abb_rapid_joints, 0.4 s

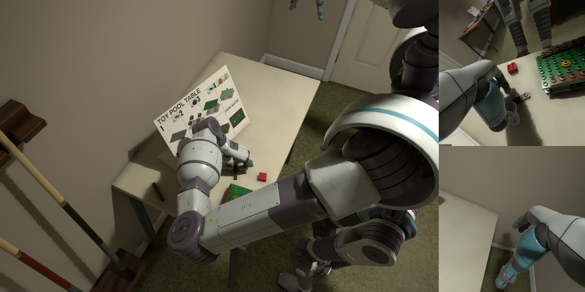R joints 16 73 12 109 68 -72 15, 604 -572 1112, 0 0 -100, 100 0 0, 119, tips 21 -14 152, 30 130 154, 6 130 155. L joints 55 40 -69 100 89 -81 -92, 463 93 760, 2 -1 -100, 78 62 1, 10, tips 24 -36 133, 26 -80 135, 9 -54 93. Torso joints 533. Camera 47 690 1866, 39 -46 -80, -77 -64 0
T_ROB_R: MoveAbsJ [15.6,72.6,12.0,108.7,67.6,-71.6,15.2], vmax, fine, tool0;
T_ROB_R: g_MoveTo 119.0;
T_ROB_R: Set_thumb [21.3,-13.5,151.9];
T_ROB_R: Set_index [29.9,129.6,153.6];
T_ROB_R: Set_middle [5.7,130.3,154.5];
T_ROB_L: MoveAbsJ [55.3,40.1,-69.4,100.2,88.9,-81.1,-91.6], vmax, fine, tool0;
T_ROB_L: g_MoveTo 10.4;
T_ROB_L: Set_thumb [24.3,-36.3,132.8];
T_ROB_L: Set_index [26.0,-79.8,135.0];
T_ROB_L: Set_middle [8.6,-54.4,92.8];
Set_torso [533.1];

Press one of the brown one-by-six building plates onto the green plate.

T_ROB_R: Set_thumb [21.3,-13.4,152.0];
T_ROB_R: Set_index [30.0,129.5,153.6];
T_ROB_L: MoveAbsJ [54.8,40.0,-69.6,99.5,88.6,-80.6,-92.4], vmax, fine, tool0;
T_ROB_L: g_MoveTo 10.1;
T_ROB_L: Set_thumb [24.3,-36.1,132.9];
T_ROB_L: Set_index [25.7,-79.8,135.0];
T_ROB_L: Set_middle [8.6,-54.4,92.9];
